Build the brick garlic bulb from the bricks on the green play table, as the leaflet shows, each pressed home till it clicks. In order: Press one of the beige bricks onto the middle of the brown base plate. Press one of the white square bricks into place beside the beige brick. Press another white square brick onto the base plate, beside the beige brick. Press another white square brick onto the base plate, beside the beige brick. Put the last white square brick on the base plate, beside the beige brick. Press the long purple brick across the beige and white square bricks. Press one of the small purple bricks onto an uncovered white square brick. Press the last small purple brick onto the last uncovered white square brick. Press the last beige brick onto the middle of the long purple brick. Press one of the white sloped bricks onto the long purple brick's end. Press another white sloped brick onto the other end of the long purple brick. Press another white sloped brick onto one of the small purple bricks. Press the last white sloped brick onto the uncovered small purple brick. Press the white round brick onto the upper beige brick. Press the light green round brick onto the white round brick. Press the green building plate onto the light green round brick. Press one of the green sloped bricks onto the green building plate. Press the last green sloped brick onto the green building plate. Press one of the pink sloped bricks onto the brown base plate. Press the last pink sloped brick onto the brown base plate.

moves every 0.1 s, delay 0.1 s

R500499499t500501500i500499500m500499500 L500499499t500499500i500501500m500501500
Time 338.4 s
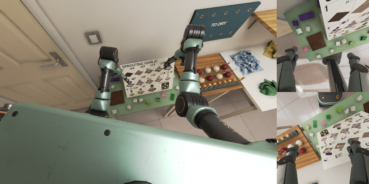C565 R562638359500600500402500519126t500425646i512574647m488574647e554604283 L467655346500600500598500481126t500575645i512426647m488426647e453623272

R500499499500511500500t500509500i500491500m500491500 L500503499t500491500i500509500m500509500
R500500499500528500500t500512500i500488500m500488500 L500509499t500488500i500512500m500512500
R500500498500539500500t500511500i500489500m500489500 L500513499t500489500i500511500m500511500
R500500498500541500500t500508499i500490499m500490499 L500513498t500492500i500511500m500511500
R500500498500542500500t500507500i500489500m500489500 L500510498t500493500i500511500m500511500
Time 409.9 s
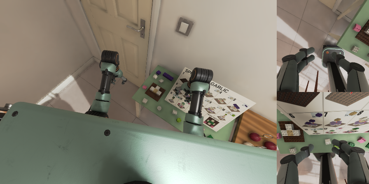C565 R573661320500600500582500443047t500467645i512532646m488531646e558625246 L467661346500600500598500481044t500531646i512470647m488470647e453624270

B500519430
B501520427
B501521423
B500521420
B500522418
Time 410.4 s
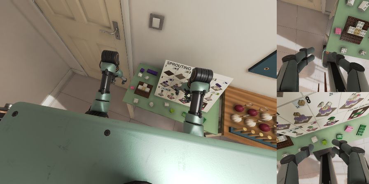C565 R573661319499600500582500443047t500467645i512532646m488531646e558625246 L467661346500600500598500481044t500531646i512470647m488470647e453624270

B501523415
B501523417
B500523415
B500523415
B501522418
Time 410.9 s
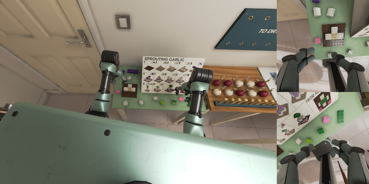C565 R573661319499600500582500443047t500467645i512532646m488531646e558625246 L467661346500600500598500481044t500531646i512470647m488470647e453624269

B501522419
B500521423
B500521424
B500519429
B500518433
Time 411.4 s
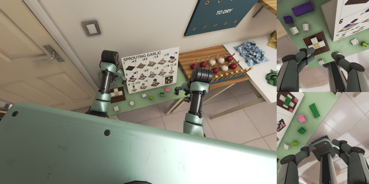C565 R573661319499600500582500443047t500467645i512532646m488531646e558625246 L467661346500600500598500481044t500531646i512470647m488470647e453624270

B500516439
B500515445
B500514450
B500512455
B500510463
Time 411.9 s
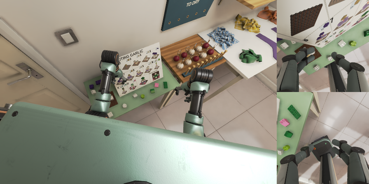C565 R572661319499600500582500443047t500467645i512532646m488531646e558625245 L467661346500600500598500481044t500531646i512470647m488470647e453624270

B500508470
B500506477
B500504485
B500502493
hold
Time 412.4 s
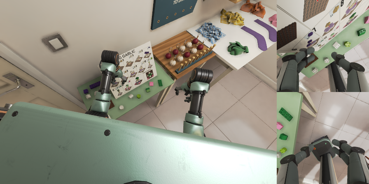C565 R572661319500600500582500443047t500467645i512532646m488531646e557625245 L467661346500600500598500481044t500531646i512470647m488470647e453624271

hold
L496504489500509500500
L492510478500519500500
L489514470500529500500
L488515467500536500500
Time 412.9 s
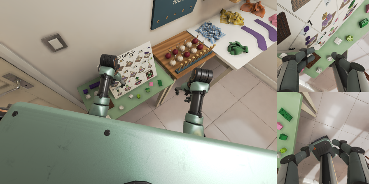C565 R572661319500600500582500443047t500467645i512532646m488531646e557625244 L465664340500600500593500463044t500531646i512470647m488470647e451625266

L488514468500539500500
L488514470500540500500
L489514471500541500500
L490513472500540500500
L490513473500540500500
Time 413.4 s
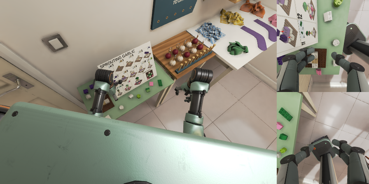C565 R573661320500600500582500443047t500467645i512532646m488531646e557625245 L459672325500600500545500411044t500531646i512470647m488470647e445627249

L489513472500541500500
L489513472500540500500
L489513472500540500500
L489514471500541500500
L489515469500540500500
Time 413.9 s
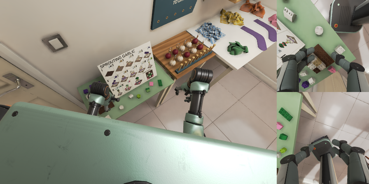C565 R573661320500600500582500443047t500467645i512532646m488531646e557625245 L453679310500600500472500404044t500531646i512470647m488470647e438625234

L488515468500538500500
L488517467500536500500
L490517472500525500500
L492516479500513500500
L496509488500505500500
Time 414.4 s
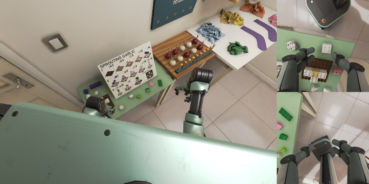C565 R573661320500600500582500443047t500467645i512532646m488531646e558625245 L447688295500600500424500435044t500531646i512470647m488470647e430620219

hold
L500499499
hold
hold
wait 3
L499503499
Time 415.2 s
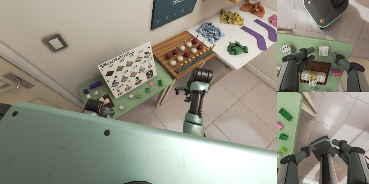C565 R573661320500600500582500443047t500467645i512532646m488531646e558625245 L446690293500600500422500437044t500531646i512470647m488470647e428618217

L497507498
L497511498
L499513498
L501513499
L501512499
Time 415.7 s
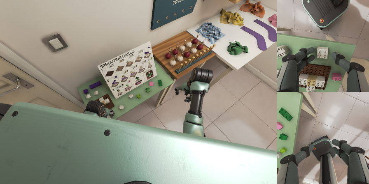C565 R573661320500600500582500443047t500467645i512532646m488531646e558625245 L446695293500600500422500437044t500531646i512470647m488470647e428619217

L500509499
L500505500
L500502499
hold
hold
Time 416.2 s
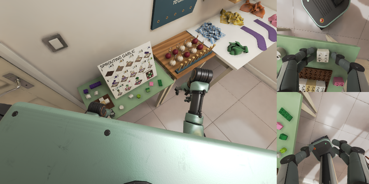C565 R573661320500600500582500443047t500467645i512532646m488531646e558625245 L446699293500600500422500437044t500531646i512470647m488470647e429619218

hold
Lt500495500i500505500m500505500
hold
Lt500495500i500505500m500505500
Lt500495500i500505500m500505500
Lt500495500i500505500m500505500
Lt500495500i500505500m500505500
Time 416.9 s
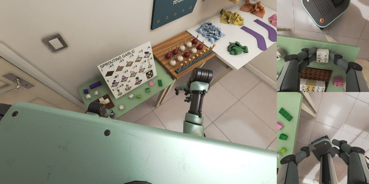C565 R573661320500600500582500443047t500467645i512532646m488531646e558625245 L446699293500600500422500437033t500526646i512476647m488476647e429619218

Lt500499500i500505500m500502500
Lt500490497i500507498m500507498
Lt500480492i500514495m500514495
Lt500472487i500520492m500520492
L499494501
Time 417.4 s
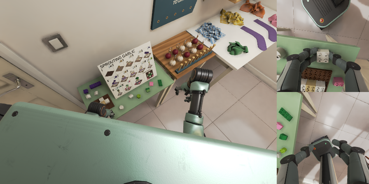C565 R573661320500600500582500443047t500467645i512532646m488531646e558625245 L446699293500600500422500437026t500522645i512479647m488479646e429619218

L499484502i500521492m500521492
L498479510500502500500
L495480523500504499500t500480492i500517494m500517494
L492484533501505499500t500482493i500515495m500515495
L491488536501506499500
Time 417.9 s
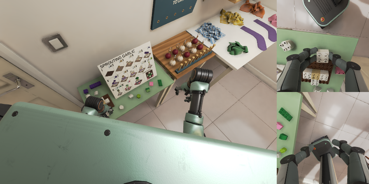C565 R573661320500600500582500443047t500467645i512532646m488531646e557625245 L444691300501600501420501440025t500521645i512479647m488479646e425620222

L493492533501505499500
L495498525500503499500
L497501515500502499500
hold
L499499500501500500500
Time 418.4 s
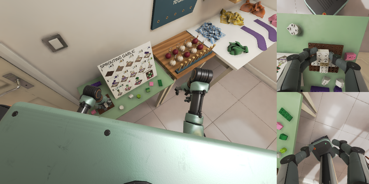C565 R573661320500600500582500443047t500467645i512532646m488531646e558625245 L441689313503600501416503446025t500521645i512479647m488479646e420622235

L500499499
hold
hold
hold
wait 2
L495504499499502500500
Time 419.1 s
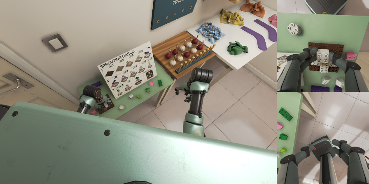C565 R573661320500600500582500443047t500467645i512532646m488531646e558625245 L441689313502600502416503445025t500521645i512479647m488479646e420622236

L490508499499503500500
L492508500
L497507500500501500500
L500507500
L500508499
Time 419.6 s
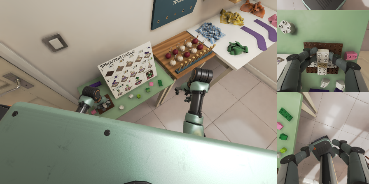C565 R573661320500600500582500443047t500467645i512532646m488531646e558625245 L439693313503600500415502448025t500521645i512479647m488479646e419622237

L500507500
L500504501
L499502501
L499501500
L500502499
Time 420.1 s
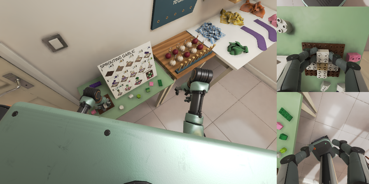C565 R573661320500600500582500443047t500467645i512532646m488531646e558625245 L438696314502600500415502448025t500521645i512479647m488479646e419622237

L501502499
L500501499
Lt500480493i500517494m500516495
Lt500478491i500519493m500518494
Lt500476490i500521492m500520493
Lt500474488i500521491m500521492
hold
Lt500474489
hold
L500501499
L500505500497500499500
